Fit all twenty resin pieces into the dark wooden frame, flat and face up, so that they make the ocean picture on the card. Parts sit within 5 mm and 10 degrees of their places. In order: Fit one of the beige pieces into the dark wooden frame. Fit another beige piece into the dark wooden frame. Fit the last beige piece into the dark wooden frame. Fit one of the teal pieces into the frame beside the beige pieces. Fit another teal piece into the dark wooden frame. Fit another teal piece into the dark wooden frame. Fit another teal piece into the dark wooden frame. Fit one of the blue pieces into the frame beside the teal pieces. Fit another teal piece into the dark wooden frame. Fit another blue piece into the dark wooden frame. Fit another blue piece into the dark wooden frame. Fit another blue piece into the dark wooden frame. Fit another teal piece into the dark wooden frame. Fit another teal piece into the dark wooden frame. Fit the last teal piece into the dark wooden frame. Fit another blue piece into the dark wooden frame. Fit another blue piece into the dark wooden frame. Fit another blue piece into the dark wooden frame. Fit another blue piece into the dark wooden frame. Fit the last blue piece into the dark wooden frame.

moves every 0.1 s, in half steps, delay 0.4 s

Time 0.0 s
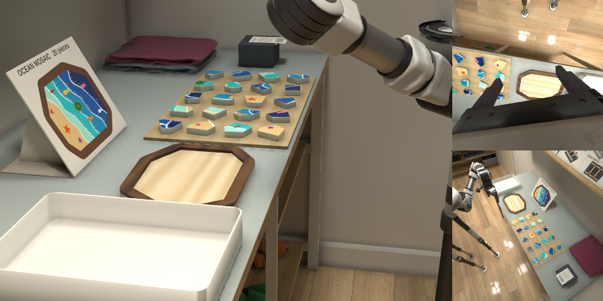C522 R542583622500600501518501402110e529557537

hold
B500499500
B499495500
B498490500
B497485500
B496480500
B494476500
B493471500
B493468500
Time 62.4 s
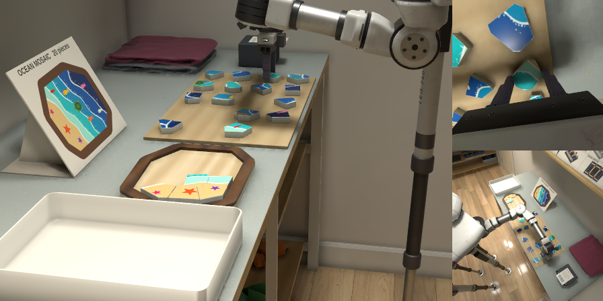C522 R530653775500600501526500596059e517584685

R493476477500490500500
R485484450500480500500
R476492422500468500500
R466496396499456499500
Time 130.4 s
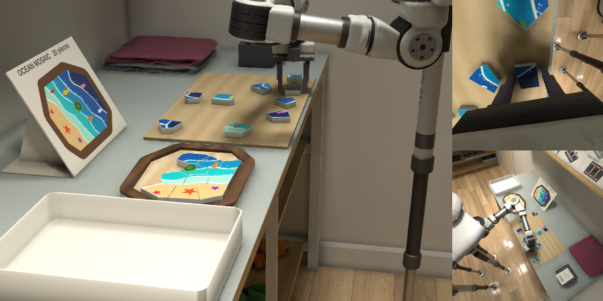C522 R544653743500600500600500495056e513586658

R500500500500500500493
R500500500500500500504
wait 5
R500488500
R500476500
R500468500
R499468499
R495472491500494500500
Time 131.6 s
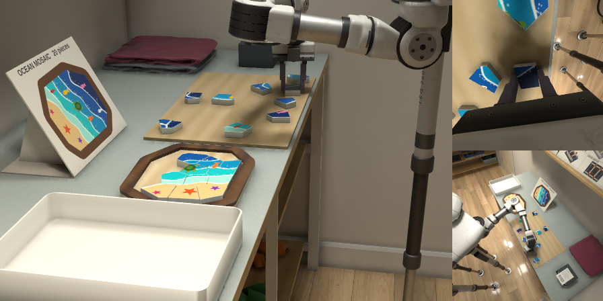C522 R544653743500600500600500495040e513586658

R491476481500486500500
R477484456500466500500
R464492430499446501500
R452498407500430500500
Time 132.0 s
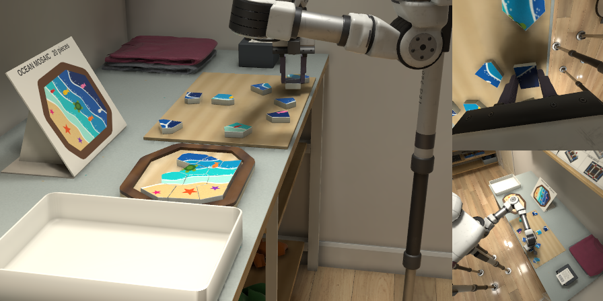C522 R544648743500600500600500495040e513583658

R445500396500420500500
R443500390500416500500
R441500389499416501500
R441500389499416501500e556492389
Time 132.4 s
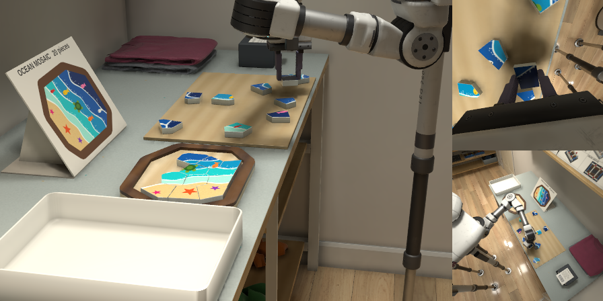C522 R540644737500600500599500512040e515580647

R441500389499414501500e561496397
R443500388499414501500
R443500388499416501500
R441500389500416500500
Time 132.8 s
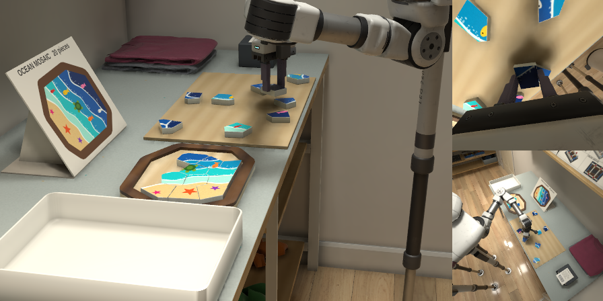C522 R529644716500600500577499564040e523578622

R441500389500416500500
R441500389500414500500
R443498390499414501500
R441498392499416501500
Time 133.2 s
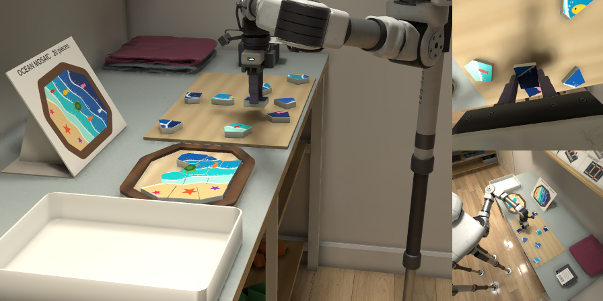C522 R515644690500600500519500598040e537577601

R441500389499416501500
R441500389500416500500e537502475
R443500390500416500500
R448504402499424501500
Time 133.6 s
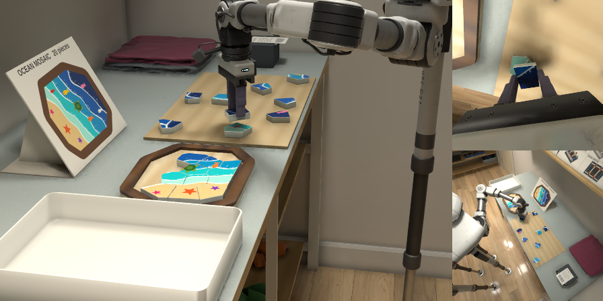C522 R503644667500600500458500591040e550575590

R457508418499436501500
R469508444499458501500
R483508469500476500500
R492508488
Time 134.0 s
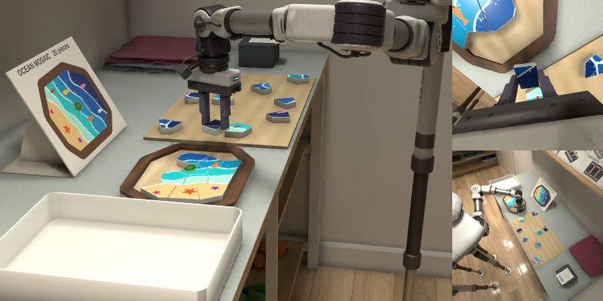C522 R490644644500600501414500550040e559574584

R497506497
R499502501499500501500
hold
hold
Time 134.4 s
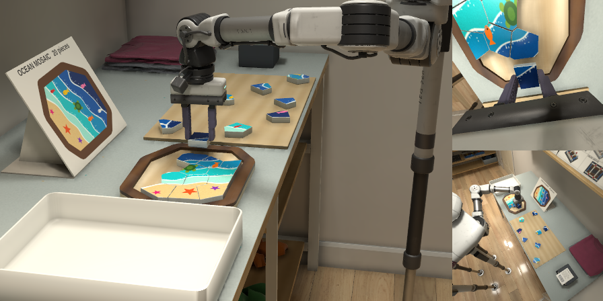C522 R484645632500600500402500520040e560574583

hold
hold
R501504501
R503508500503500500500
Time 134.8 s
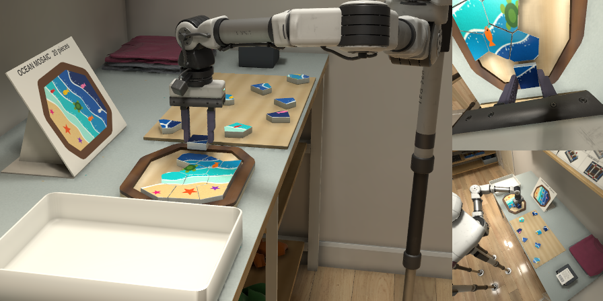C522 R483646631500600500401500517040e560575583

R503512500
R500512500
R499510501
R500506500
R500504497
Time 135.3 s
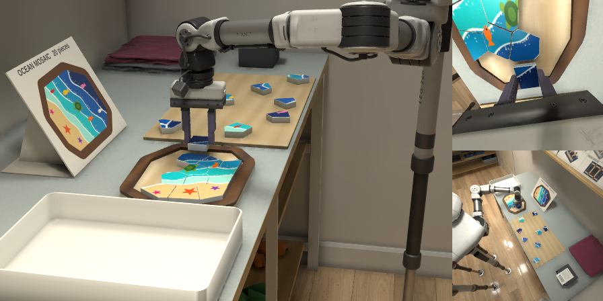C522 R483647631500600501402499517040e560575583

R500504494
R499504496
R499504499
R500508500
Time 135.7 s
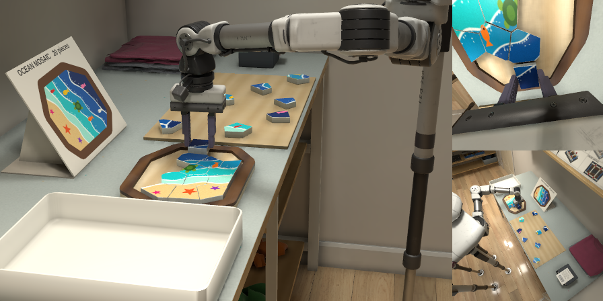C522 R483649631500600501402499517040e560576583

R500514500
R500512500
hold
hold
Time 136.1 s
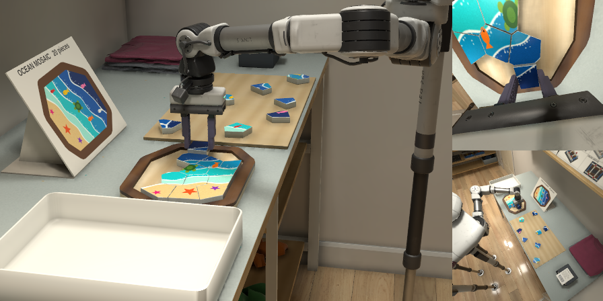C522 R483650630500600501402499517040e560577582

R499500499500500500510
R499502499500500500506
hold
hold
hold
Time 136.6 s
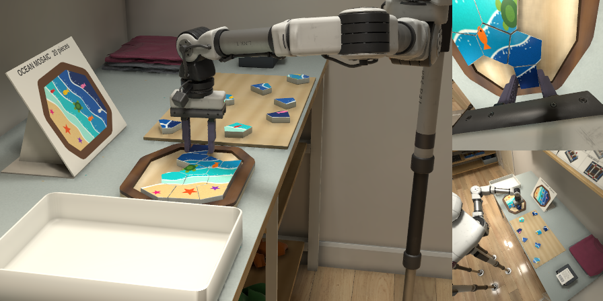C522 R483652630500600501402499517040e560578582

hold
hold
hold
R500488500
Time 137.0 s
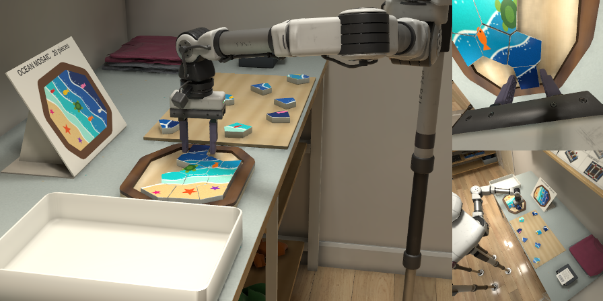C522 R483652630500600501402499517046e560578582

R501478501
R501470501
R501470501
R504474507500502500500
R510478520500506500522
R523486549500514500500
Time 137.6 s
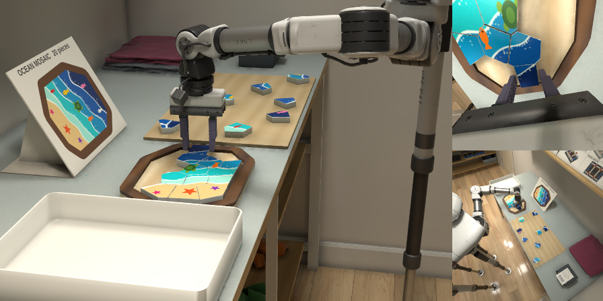C522 R483650630499600501402499517046e560577582

R535494579500522500500
R546498603500530500500
R554500618499534499500
R557500624499536499500e454496530
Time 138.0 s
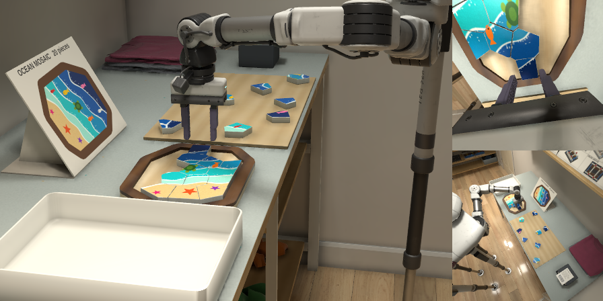C522 R484645632499600501402499519046e561574583

R558500625500536500500
R558500625500536500500
R558500625501536499500
R558500625501536499500
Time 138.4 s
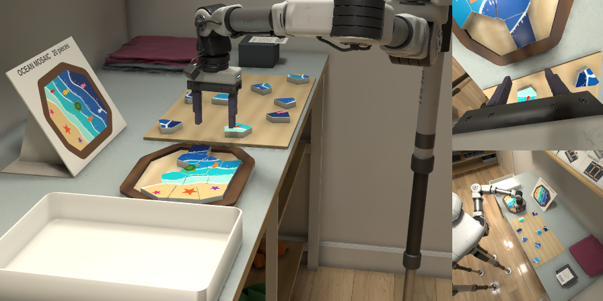C522 R492644648499600501406499535068e556571587

R557500624501536499500
R557500624500536500500
R556500627500536500500e429504598
R556500627500536500500
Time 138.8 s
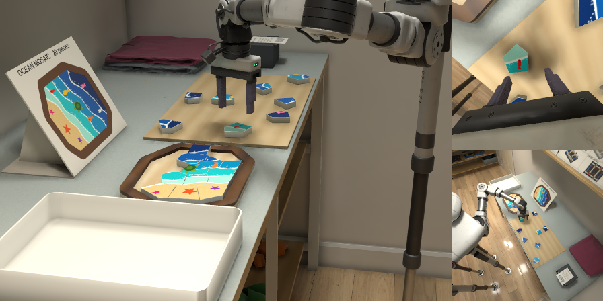C522 R505644678500600500420500560068e544570596

R558500625501536499500
R558500625501536499500
R558500625501536499500
R558500625500536500500
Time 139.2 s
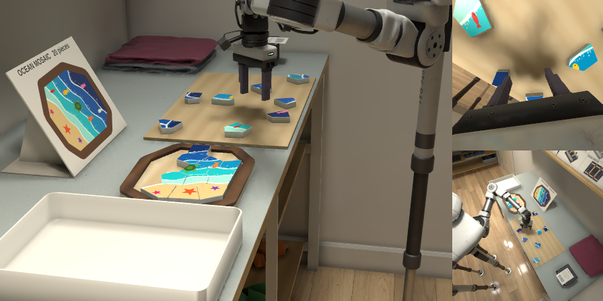C522 R518644703500600500439500579068e530569615

R557500624501536501500
R558500625503536500500
R557502624501534499500e498522630
R552508612501532499500e506526621
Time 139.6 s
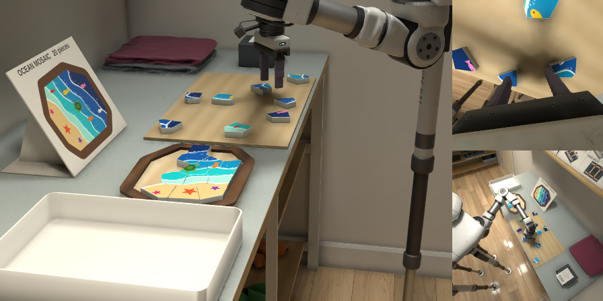C522 R530644729500600500461500592068e519570640

R543512593500526500500e511524600
R527516564501518501500
R515518535503510500500
R503516513
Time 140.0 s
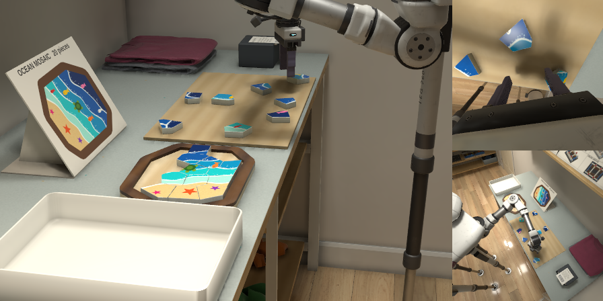C522 R542644755500600500486500599068e516572669

R501510504
R499504501500500500500
hold
hold
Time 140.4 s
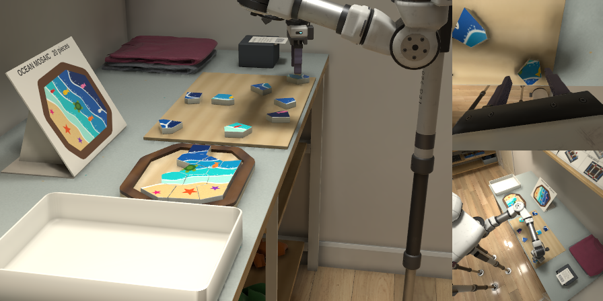C522 R549647769500600500500500600068e518576684

hold
hold
R500504497
R500510497
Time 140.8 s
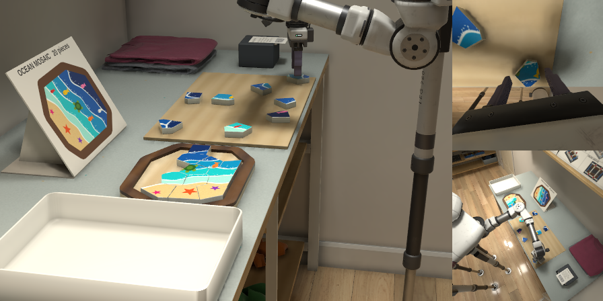C522 R549648770501600500501500600068e518577685

R500516497
R499516499
R499514499
R499510499
R500506500
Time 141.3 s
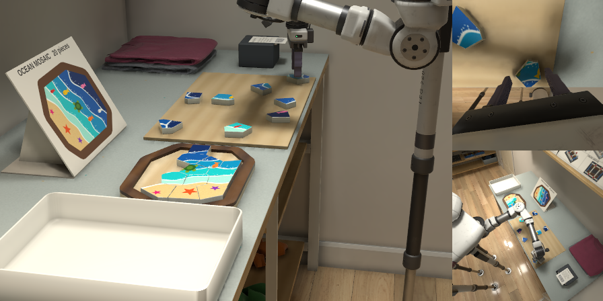C522 R549649770501600500501500600068e518578684

hold
hold
R500500500500500500479
hold
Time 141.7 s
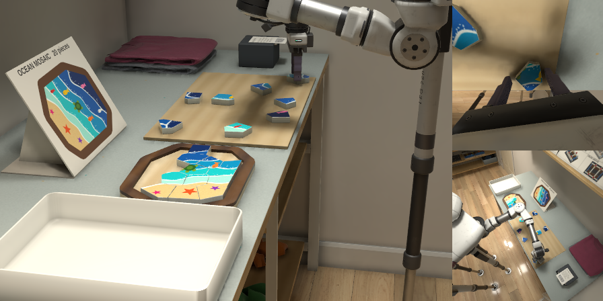C522 R549652769501600500501500600068e518579684

R500502500
hold
hold
hold
R500500500500500500493
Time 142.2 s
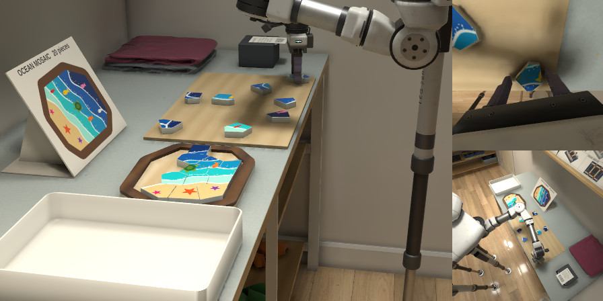C522 R549652769501600500501500600066e518579685

R500500500500500500504
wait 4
R500490500
R500476500
R500468500
R500468497
R496470490500496500500
R490476480500492500500
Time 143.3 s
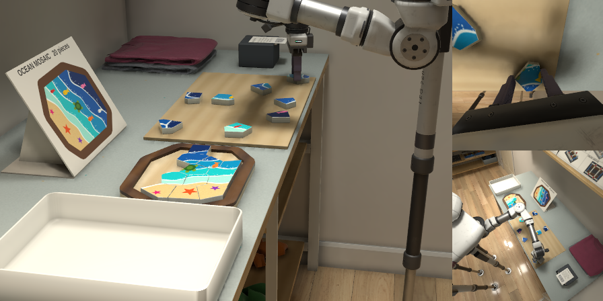C522 R549652769501600500501500600053e518579685

R479486452500484500500
R465492424500474500500
R452496398500464500500
R446500385497460500500
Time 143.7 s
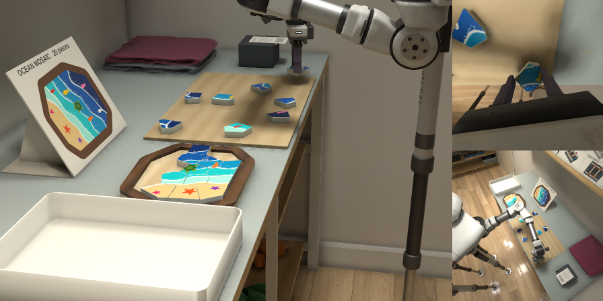C522 R549645769500600500500500600053e518575683

R443502379497458500500
R443500379497456500500e506510369
R443500376500456500500e512530363
R442500378500456500500e525524365
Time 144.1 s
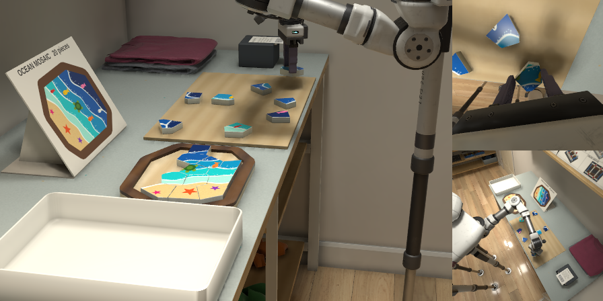C522 R542643755500600501482499598053e516572667

R442500378499456501500
R442500378497458500500
R443500379499458499500
R443500379500456500500
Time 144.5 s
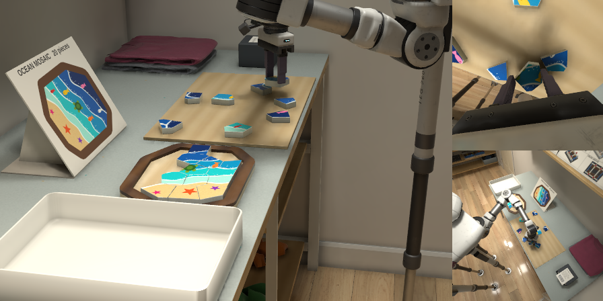C522 R530643729500600500453500588053e518573640

R445500378499456501500
R445500378499458501500
R443500379499458501500e567506427
R442500378500456500500
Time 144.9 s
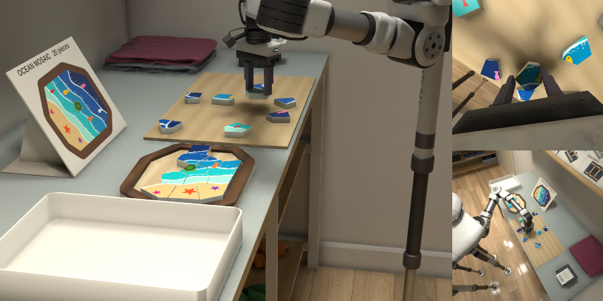C522 R517643704501600500428500570053e528573614

R442500378500456500500
R443498379500458500500
R443498379497458500500
R443500379497456500500
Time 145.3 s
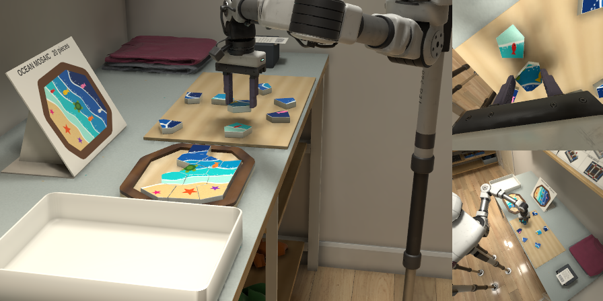C522 R507643682500600500412500548053e543574596

R443500379499456501500
R443500379500458503500
R443500379501458501500e516516485
R445502381500458500500e508518491
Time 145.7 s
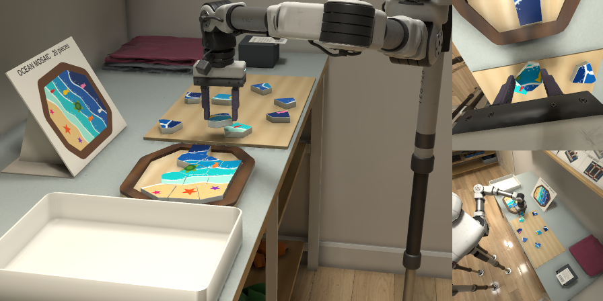C522 R493643654500600500401500514053e554574587

R448504394499460501500
R457506410499468501500
R470508439499478501500
R484510466499488501500
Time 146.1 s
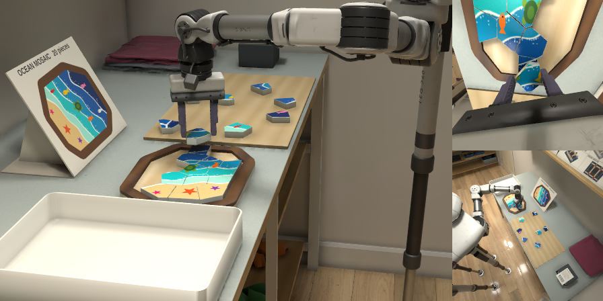C522 R481643628500600500401500483053e560576583

R492508488
R497504497
R499502501
hold
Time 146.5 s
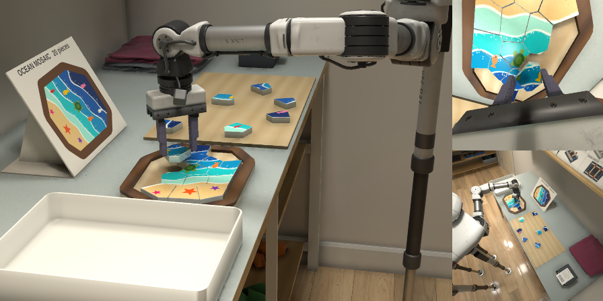C522 R473644610500600500408500462053e559579582

hold
hold
hold
R500504500501500499500
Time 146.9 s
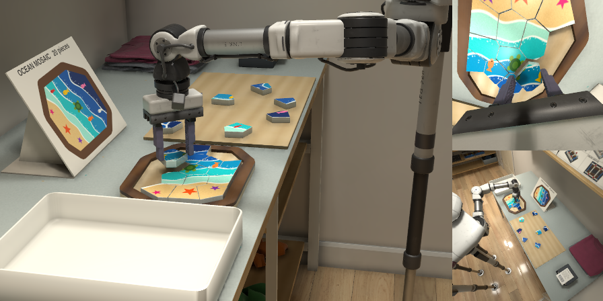C522 R471646608499600500409499459053e559579582

R500508500
R499512501
R499512501
R500514500
R501514499500498500500
R501510499
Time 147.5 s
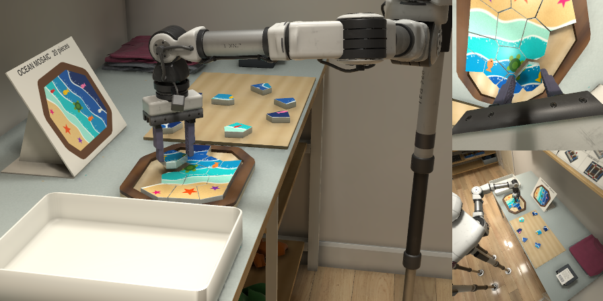C522 R471647608500600500409500459053e559580582

R504506499
R506502498
R504500496
R503500497
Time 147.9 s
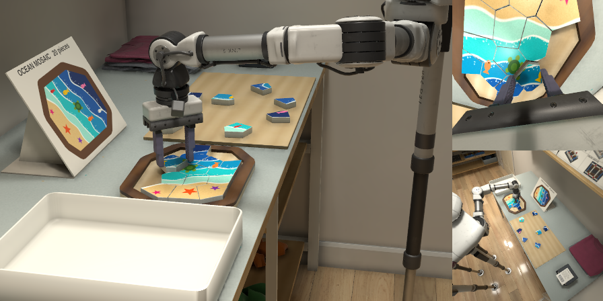C522 R471649608500600500409500459053e558581582

R501502499500500500510
R500502500500500500505
R500500500
hold
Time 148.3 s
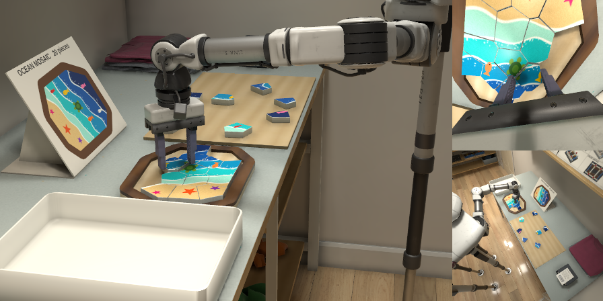C522 R472650607500600500409500458053e559582582

hold
hold
hold
hold
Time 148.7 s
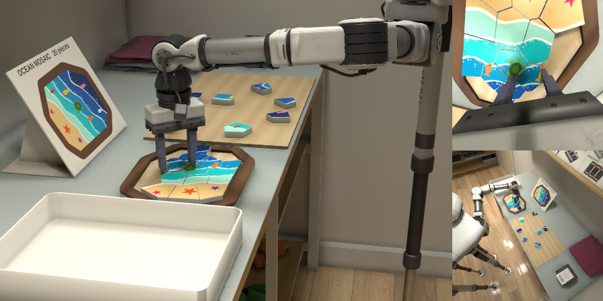C522 R472651607500600500409500458057e559582582

R500488500
R500474503
R501468510500504500500
R504472523500512500505
R511480552500528500500
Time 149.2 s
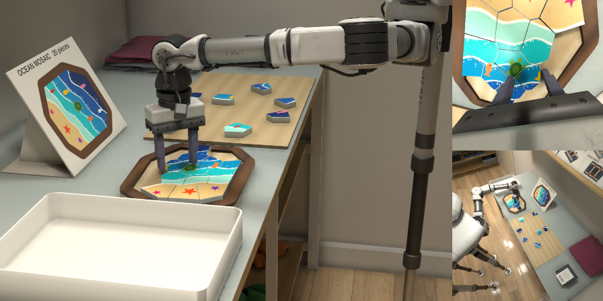C522 R472650607500600500409500458058e559582582

R518490580500544500500
R521496607500560500500
R523500622500568500500
R525500628500572500500
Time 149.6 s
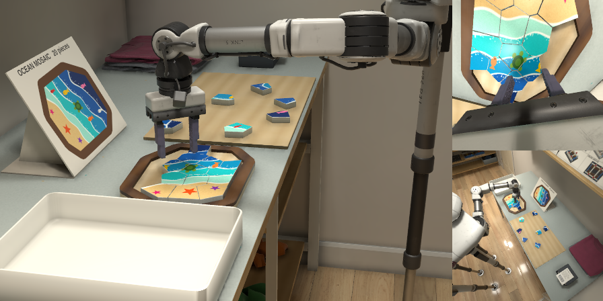C522 R473645611500600500407500463058e560579582

R526500629500572500500e456506529
R526500629501572499500e450508534
R525502630501570499500e444512539
R524500629501570499500
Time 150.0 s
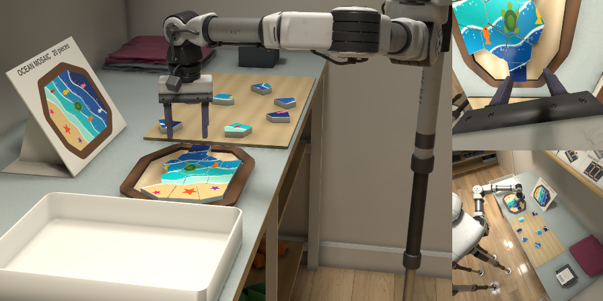C522 R478644633500600500400500506063e556577585

R524500629500572500500
R525500628500572500500
R526500629500572500500
R526500629501570499500
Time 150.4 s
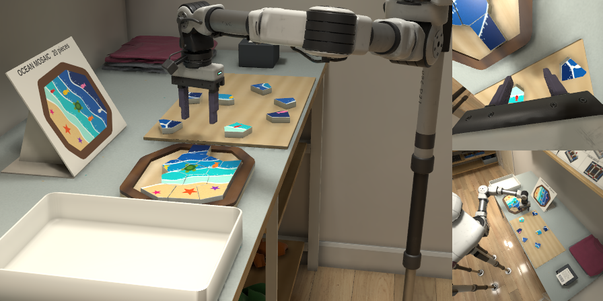C522 R483644660500600500416500555063e546579591

R525500630501570499500
R525500630501572499500
R525502628503570500500
R522508615503564500500
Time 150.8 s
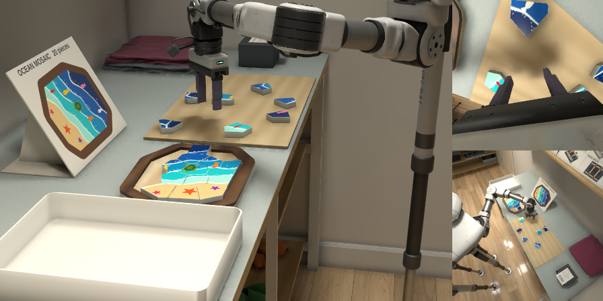C522 R489644687500600499455501589063e533579604

R518512596501554501500
R513516566500536500500
R506518537500520500500
R502516514
